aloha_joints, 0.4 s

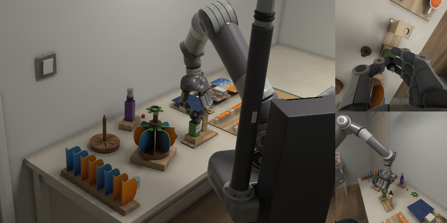R joints -42 35 -40 104 2 66 105, 562 74 124, -9 -11 -99, -62 -77 14, 9, tips 0 -16 175, 30 8 175, 0 17 177, -30 18 178. Torso joints 778. Base. Camera -1093 693 1050, 85 -26 -46, -26 -96 5
[-0.734, 0.607, -0.697, 1.811, 0.027, 1.146, 1.833, 0.06, 0.000, -0.016, 0.175, 0.030, 0.008, 0.175, 0.000, 0.017, 0.177, -0.030, 0.018, 0.178, 0.778, 0.000, 0.000, 0.000]

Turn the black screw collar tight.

[-0.780, 0.674, -0.860, 1.815, 0.203, 1.268, 2.358, 0.00, 0.000, -0.003, 0.169, 0.030, 0.008, 0.175, 0.000, 0.008, 0.174, -0.030, 0.007, 0.174, 0.778, 0.000, 0.000, 0.000]
